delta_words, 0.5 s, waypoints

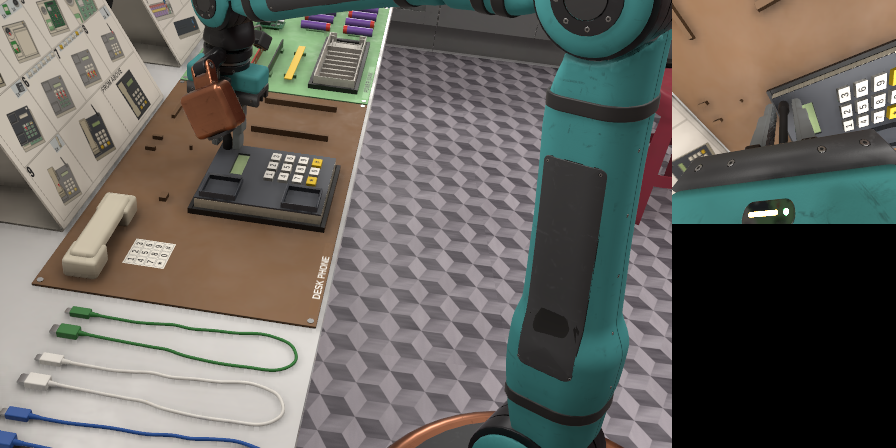R -118 592 1069, 0 100 0, 96 0 -29, 23. Camera 635, 5 57 82, 100 -8 0

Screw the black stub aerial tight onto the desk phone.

R right 0 tipaway 0 close 3
